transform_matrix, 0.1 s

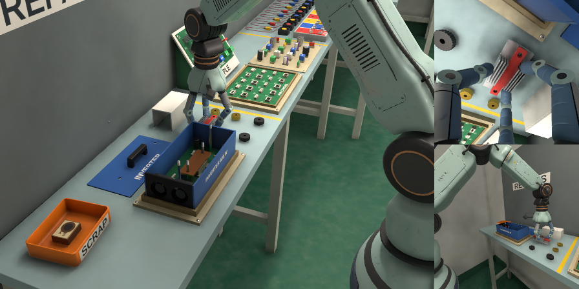R 460 -215 35, -1 0 -100, 100 -1 -1, 45, tips 0 -29 146, 28 15 146, -27 15 146. Base. Camera 48 700 613, 33 -77 -54, -92 -39 0
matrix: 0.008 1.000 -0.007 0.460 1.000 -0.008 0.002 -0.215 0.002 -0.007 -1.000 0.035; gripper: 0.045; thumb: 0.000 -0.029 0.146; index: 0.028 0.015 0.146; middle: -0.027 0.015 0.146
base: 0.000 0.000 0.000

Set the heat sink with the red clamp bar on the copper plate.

matrix: 0.008 1.000 -0.007 0.460 1.000 -0.008 0.002 -0.215 0.002 -0.007 -1.000 0.056; gripper: 0.031; thumb: 0.000 -0.022 0.143; index: 0.015 0.009 0.141; middle: -0.014 0.009 0.141
